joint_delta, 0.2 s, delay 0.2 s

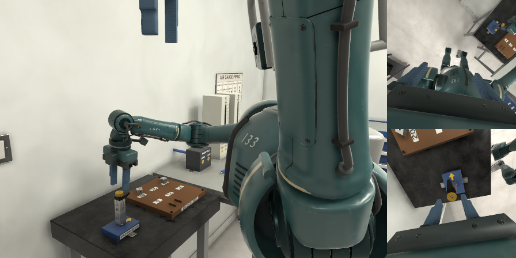R joints 70 43 -59 95 -108 105 160, 508 -234 1020, 8 -1 -100, -90 43 -8, 45. L joints 170 22 -115 79 -21 115 -124, 264 116 1442, 0 0 -100, 0 -100 0, 110. Torso joints 441. Base. Camera 153 531 1389, 14 -96 -22, -99 -15 1

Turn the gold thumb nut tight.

R489580518672460455469500 B500500500
